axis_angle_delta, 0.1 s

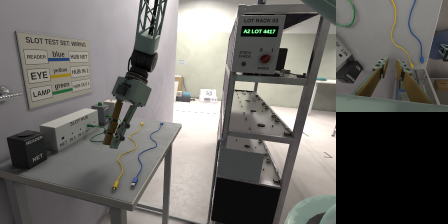R 602 -409 99, 21 43 -88, -94 33 -6, 29. Base. Camera 234 176 418, 24 -93 -29, -96 -27 4

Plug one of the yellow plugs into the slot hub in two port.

position: -2.8 2.7 -0.2; rotation: 0.13 0.14 0.98 10.7
base: 0.0 0.0 0.0
